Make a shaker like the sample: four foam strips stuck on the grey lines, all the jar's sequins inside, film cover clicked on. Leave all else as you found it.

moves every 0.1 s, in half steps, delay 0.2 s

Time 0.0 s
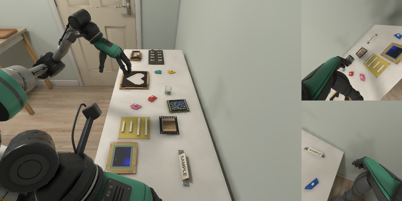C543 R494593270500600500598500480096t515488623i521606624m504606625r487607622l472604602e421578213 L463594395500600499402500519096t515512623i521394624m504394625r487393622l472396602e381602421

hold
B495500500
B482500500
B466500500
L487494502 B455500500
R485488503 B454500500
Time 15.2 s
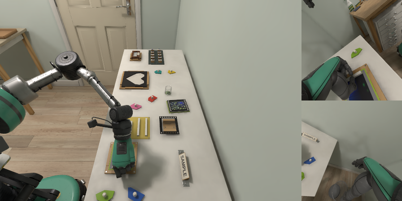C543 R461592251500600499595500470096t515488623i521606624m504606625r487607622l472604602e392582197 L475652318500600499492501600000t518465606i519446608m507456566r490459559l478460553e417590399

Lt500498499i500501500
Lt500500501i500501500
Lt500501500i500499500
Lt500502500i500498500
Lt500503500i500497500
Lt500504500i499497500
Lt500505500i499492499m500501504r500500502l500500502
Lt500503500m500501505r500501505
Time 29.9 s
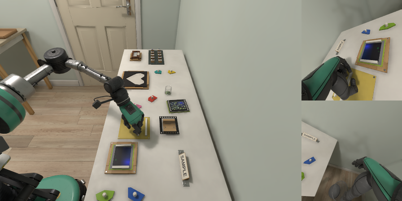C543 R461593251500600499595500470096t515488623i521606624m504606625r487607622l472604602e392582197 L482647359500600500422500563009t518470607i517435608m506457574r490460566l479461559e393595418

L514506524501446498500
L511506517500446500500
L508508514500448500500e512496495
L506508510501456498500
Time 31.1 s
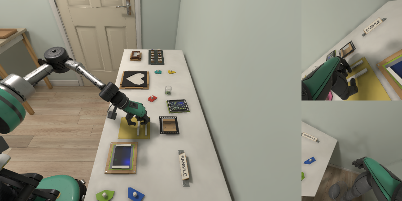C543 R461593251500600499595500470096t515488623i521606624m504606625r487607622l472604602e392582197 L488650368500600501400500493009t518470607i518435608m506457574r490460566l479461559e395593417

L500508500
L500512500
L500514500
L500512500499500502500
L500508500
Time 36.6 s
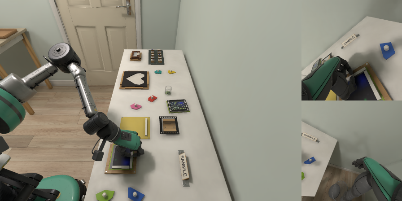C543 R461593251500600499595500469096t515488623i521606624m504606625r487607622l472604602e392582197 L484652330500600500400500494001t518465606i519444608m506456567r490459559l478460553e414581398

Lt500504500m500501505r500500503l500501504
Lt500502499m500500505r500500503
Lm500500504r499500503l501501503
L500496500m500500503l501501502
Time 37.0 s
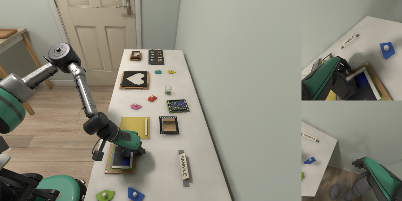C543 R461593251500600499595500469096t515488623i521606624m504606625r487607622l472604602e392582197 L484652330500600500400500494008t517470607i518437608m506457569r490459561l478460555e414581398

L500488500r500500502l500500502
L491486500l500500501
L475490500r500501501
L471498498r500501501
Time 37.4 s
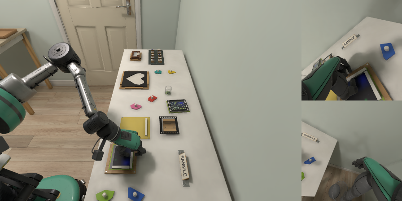C543 R461593251500600499595500470096t515488623i521606624m504606625r487607622l472604602e392582197 L484651330500600500400500494009t517471606i518436608m506457574r490459564l479461559e414581399

L485506499
L496510500
L500512500
L498510499
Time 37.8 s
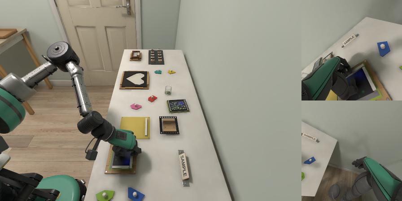C543 R461592251500600499595500470096t515488623i521606624m504606625r487607622l472604602e392582197 L480651330500600500400500494009t517471606i518436608m506457574r490460566l478461559e413581400

hold
Li499499501
Li499499501
hold
L497504501
L499500502i499498502
L502490508
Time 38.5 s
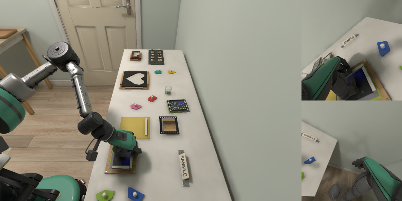C543 R461593251500600499595500470096t515488623i521606624m504606625r487607622l472604602e392582197 L480651330501600500400501494009t517471606i518436607m506457574r490460566l478461559e413581400

L507476520
L517468539
L528470561i500501499
L537480582
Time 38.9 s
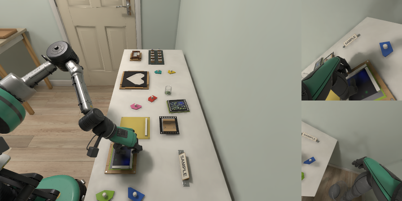C543 R461593251500600499595500469096t515488623i521606624m504606625r487607622l472604602e392583197 L481648333500600500400500494010t517471606i517435609m506457574r490460566l478461559e411581401

L542490594
L543498599
L543504597e479530525
L537510582e485528519
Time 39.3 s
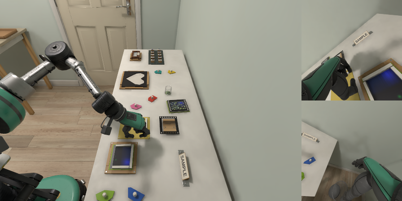C543 R461593251500600499595500470096t515488623i521606624m504606625r487607622l472604602e392582197 L489645350500600500400500494010t517471606i517435608m506457574r490460566l478461559e405584408

L528516561501498498500
L516520541
L510516524
L503510511
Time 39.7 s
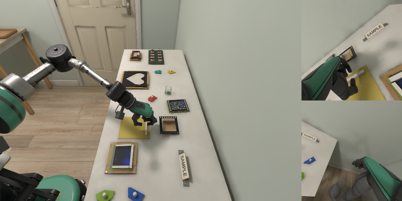C543 R461593251500600499595500469096t515488623i521606624m504606625r487607622l472604602e392583197 L496648366500600500400500493010t517471606i517435608m506457574r490460566l478461559e401589413

L501504503500500500500
hold
hold
hold
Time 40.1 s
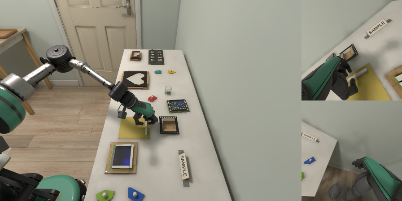C543 R461592251500600499595500469096t515488623i521606624m504606625r487607622l472604602e392582197 L496650368500600500400500493010t517471606i517435608m506457574r490460566l478461559e401590413

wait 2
L501498498
hold
L499498497
L498498499
hold
L500500500
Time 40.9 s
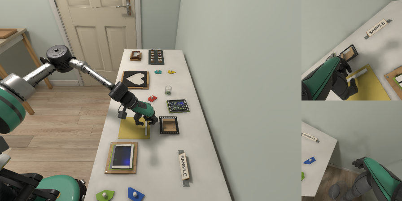C543 R461593251500600499595500470096t515488623i521606624m504606625r487607622l472604602e392582197 L497650368500600500400500493010t517471606i517435608m506457574r490460566l478461559e401589413

L500504500
L502510501
L502514501
L500516500
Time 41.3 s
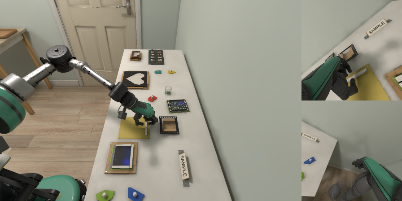C543 R461593251500600499595500470096t515488623i521606624m504606625r487607622l472604602e392582197 L497650368500600500400500493010t517471606i517435608m506457574r490460566l478461559e401590413

L500514500
L500510500
hold
hold
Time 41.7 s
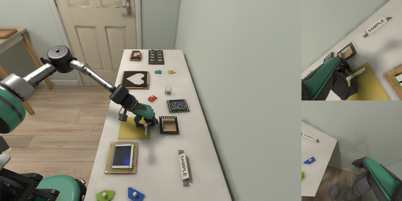C543 R461593251500600499595500469096t515488623i521606624m504606625r487607622l472604602e392582197 L497653368500600500400500493010t517471606i517435608m506457574r490460566l478461559e402590412

hold
Lt500495500i501505500
hold
Li501505500
Lt500498500i500505500
Li500505500
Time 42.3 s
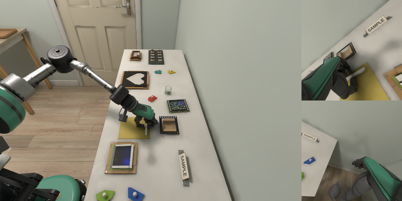C543 R461593251500600499595500469096t515488623i521606624m504606625r487607622l472604602e392582197 L497654368500600500400500493006t517468606i518438608m506457574r490460566l478461559e402590412

Lt500498500i500505500
Lt500498500i501505500
Lt500497500i500500499
Lt500500499i500502498
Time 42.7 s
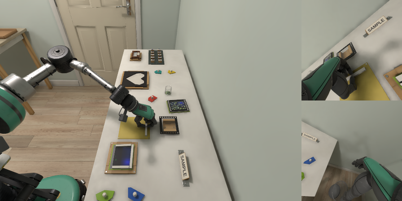C543 R461593251500600499595500469096t515488623i521606624m504606625r487607622l472604602e392582197 L497653368500600500400500493000t517465607i518444609m506457574r490460566l478461559e402590412

Lt501499498i501504497m500500498r500500498l501500499
Lm500500497r500500497l501500497
Lt500498499m500500497
L498498499i500503499m500500497r500500497l500500497
L498492499t500497499m500500497r500500497
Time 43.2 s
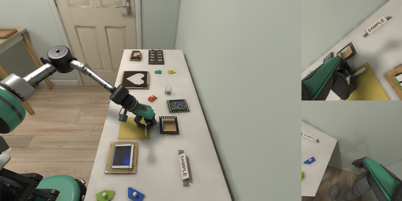C543 R461593251500600499595500469096t515488623i521606624m504606625r487607622l472604602e392582197 L497653368500600500400500493000t518465606i519445607m506457572r490460564l479461558e402590412

L492480493m500500497l500499498
L485468482
L471462466m500499498r500499499l500499499
L456462448
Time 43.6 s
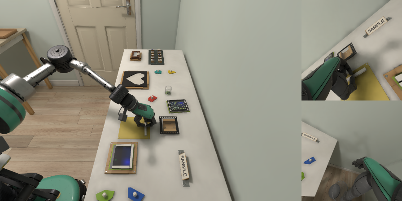C543 R461593251500600499595500469096t515488623i521606624m504606625r487607622l472604602e392583197 L497652368500600500400500493000t518465606i519446608m506456569r490460561l479461555e402590413

L440472430
L427484417t500496499r500499499
L422494409
L420500408e521484479
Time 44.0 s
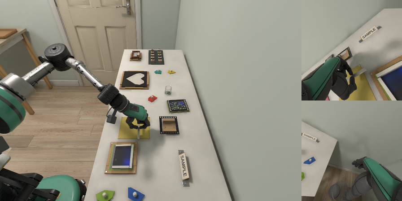C543 R461593251500600499595500469096t515488623i521606624m504606625r487607622l472604602e392582197 L488645357500600500400500493000t518465606i519446608m506455567r490459560l478460554e400587413

L427504417
L439512432
L456516451
L473520469
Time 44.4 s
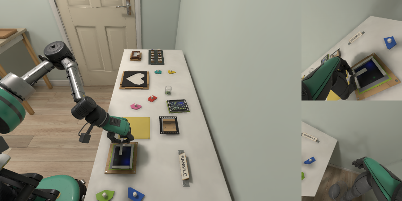C543 R461593251500600499595500469096t515488623i521606624m504606625r487607622l472604602e392582197 L472644338500600500400500493000t517465607i519445608m506455567r490458559l478460554e403584410

L485520482
L491516491
L496510495
hold
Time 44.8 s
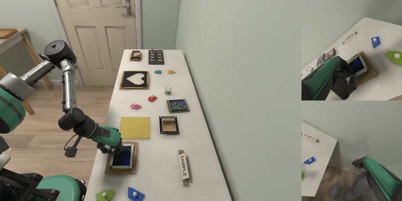C543 R461593251500600499595500470096t515488623i521606624m504606625r487607622l472604602e392582197 L465648331500600500400500493000t517465607i519445608m506455567r490458559l478460554e407581406

hold
hold
L500502500
L503504499
L503508499
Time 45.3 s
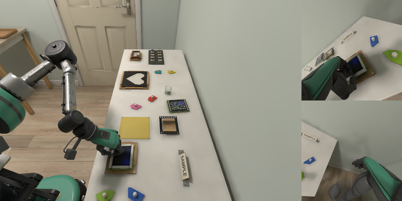C543 R461593251500600499595500470096t515488623i521606624m504606625r487607622l472604602e392582197 L465649330500600500400500493000t517465607i519445608m506455567r490458559l478460554e407581405

L502512501
L500512500
L500508500
hold
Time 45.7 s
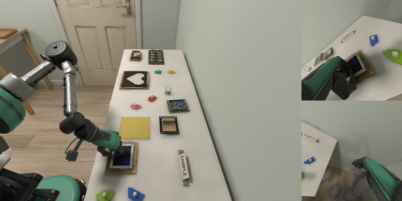C543 R461593251500600499595500469096t515488623i521606624m504606625r487607622l472604602e392582197 L465652330500600500400500493000t517464607i519445608m506455567r490458559l478460554e408582405

hold
L500500500
hold
hold
hold
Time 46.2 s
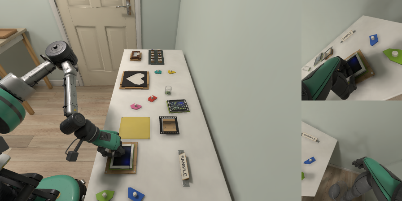C543 R461593251500600499595500469096t515488623i521606624m504606625r487607622l472604602e392583197 L465652330500600500400500493000t517464606i519445608m506455567r490458559l478460554e408582405

Lt501497498i500502499
Lt500499499i500501499
Lt500501500i500499500
hold
Lt500502500i500498500
Lt500503500i500497500
Lt500505501i499495500
Lt500505501i499493500m500501504r500501503l500501502
Lt500502500m500501505r500502503l501502503
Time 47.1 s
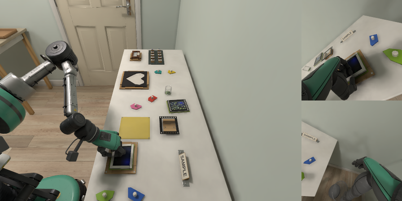C543 R461593251500600499595500469096t515488623i521606624m504606625r487607622l472604602e392582197 L465652330500600500400500493002t517466606i519443608m506455567r490458559l478460554e408582405

Lm500500505r500502503
Lm500501503r500501503l501501502
L500494500m500500502l500500502
L497488501m500500502
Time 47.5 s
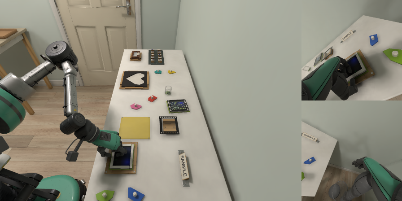C543 R461593251500600499595500470096t515488623i521606624m504606625r487607622l472604602e392582197 L465652330500600500400500493008t517470606i518436608m506456572r490461562l479462557e408582405

L487488499r500500502
L471494498l500499501
L476500498r500499501
L488506500
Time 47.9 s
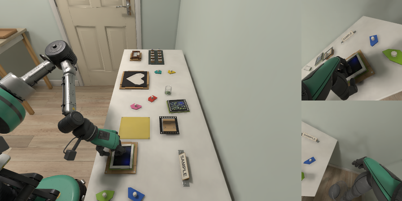C543 R461593251500600499595500470096t515488623i521606624m504606625r487607622l472604602e392582197 L464650330500600500400500493008t517470606i518436608m506457574r490461565l479462558e408581405

L497510501
L500512500
hold
hold
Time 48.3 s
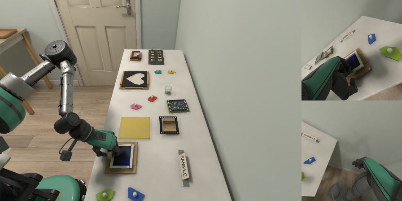C543 R461593251500600499595500470096t515488623i521606624m504606625r487607622l472604602e392582197 L461651330500600500400500493008t517470606i518436607m506457574r490460566l479461559e407582406

hold
L499502502t500505501i499494502
L500496504499500502500t500510500i498486502
L506484515496494500500t498515503i496478503
L513470526490490497500t497515509i497472510
L519456540483484493500t498515514i499482516
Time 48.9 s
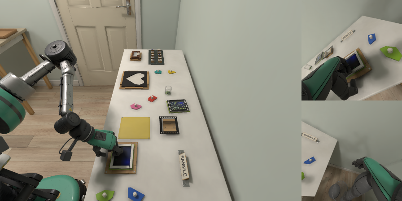C543 R461593251500600499595500469096t515488623i521606624m504606625r487607622l472604602e392583197 L461651330500600499400500493015t517474607i517432607m506457574r490460566l479461559e407582406

L524448552477480492500t500518514
L528444561475476491500t502513508i501497506
L532444566475474488500i501499502
L536450572474472486500t500503501i500499501
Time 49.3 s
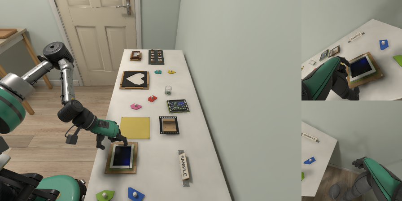C543 R461593251500600500595500470096t515488623i521606624m504606625r487607622l472604602e392582197 L465643337505599488402503482050t515495621i514404624m506457574r490460566l479461559e398587414

L540460581474474486500
L545474593476474485500t499501500
L550486603477474483500
L555494608478472481500
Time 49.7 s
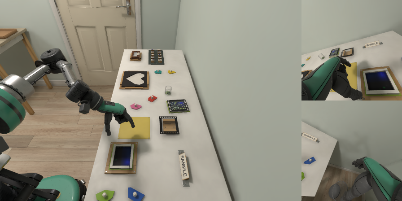C543 R461593251500600500595500470096t515488623i521606624m504606625r487607622l472604602e392582197 L473632352518594472407506463059t516503625i515403626m506457574r490460566l479461559e386598422

L557498611479472479500e458546509
L556502613480472478500e466534504
L557502616481472476500
L558500614482474474500
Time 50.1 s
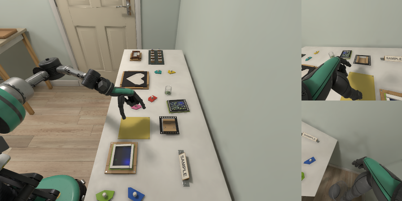C543 R461593251500600499595500470096t515488623i521606624m504606625r487607622l472604602e392583197 L485630374536585462418510444058t515503624i515403626m506457574r490460566l479461559e377610424

L557502611484474475500
L557502611485472473500
L557502611485472473500
L557504609488472473500
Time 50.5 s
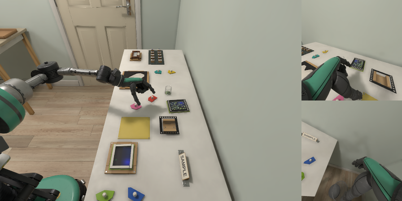C543 R461592251500600499595500470096t515488623i521606624m504606625r487607622l472604602e392582197 L496631396554574461430514430058t515503624i515403626m506457574r490460566l479461559e373615424

L555504603490472472500
L546508587492476473500
L538508569494478478500
L525508546495484484500
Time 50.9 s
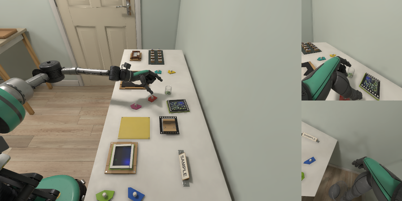C543 R461593251500600499595500469096t515488623i521606624m504606625r487607622l472604602e392582197 L510632422576556468451518415058t515503624i515403626m506457574r490460566l479461559e377613424

L513504526498490487500
L504504509
hold
L500500500500498500500
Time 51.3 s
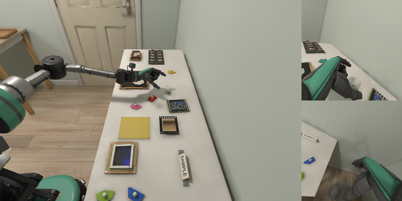C543 R461593251500600499595500469096t515488623i521606624m504606625r487607622l472604602e392582197 L516633433586545476463521409058t515503624i515403626m506457574r490460566l479461559e382607423

hold
hold
hold
Lt500501500i501499500m500500504
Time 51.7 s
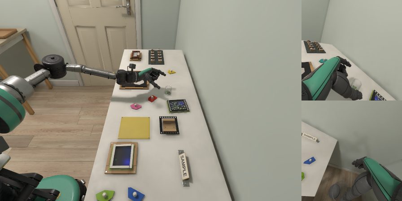C543 R461593251500600499595500469096t515488623i521606624m504606625r487607622l472604602e392582197 L516634434587544477465521409058t515503624i515403626m506457574r490460566l479461559e383606423

Lt500504500i504496500m499495523
Lt500507499i507493499m498472544
Lt500507499i507493499m499448544
Lt500505499m499445526
Lm502463506
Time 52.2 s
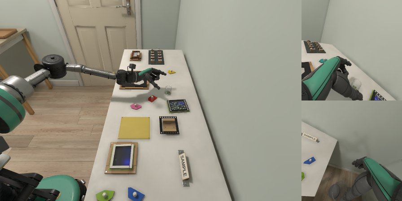C543 R461593251500600499595500470096t515488623i521606624m504606625r487607622l472604602e392582197 L516634434587544477465521409068t515507624i519398625m505451600r490460566l479461559e383606423

Li501499500
Lm502495499
Lt500498501i501503501m501503500
L503504499t500492501i500506501m500506500
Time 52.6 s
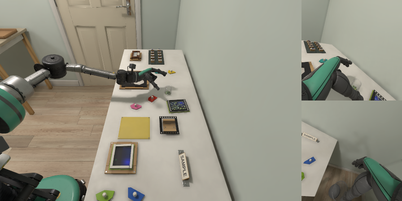C543 R461593251500600499595500470096t515488623i521606624m504606625r487607622l472604602e392582197 L516634434587544477465521409096t515512623i523395625m505395625r490460566l479461559e383606423

L505510498t500496501i500506501
L508522498t500494501i500505500m500505500e517482494
L513528498i500504499m500506500e526476489
L517534498i500504500m500506500
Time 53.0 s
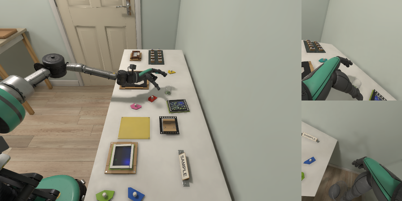C543 R461593251500600499595500469096t515488623i521606624m504606625r487607622l472604602e392582197 L517635433587544477465521409092t515507624i524401626m506400625r490460566l479461559e384604423

L520530493i500505500m500505500
L519526490i500506500m500505500
L517524494499500502500m500505500
L519520494t500505499i500505500m500505500
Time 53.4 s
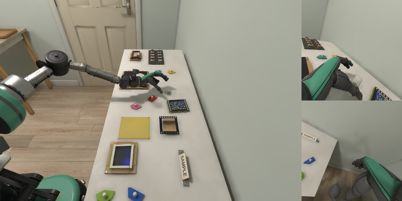C543 R461593251500600499595500469096t515488623i521606624m504606625r487607622l472604602e392583197 L520641433587544477465521409082t515504625i524406625m506406625r490460566l479461559e390600420

L517518494i500506500m500505500
L512514495m500505500
L509508496i500505500m500505500
Li500505500m500505500
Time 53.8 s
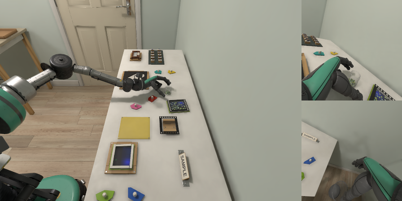C543 R461593251500600499595500469096t515488623i521606624m504606625r487607622l472604602e392583197 L524645432586545477465521409079t515507624i524413625m506413625r490460566l479461559e394604418

Li500505500m500505500
Li500505500m500505500
Li500505500m500505500
Li500505500m500505500
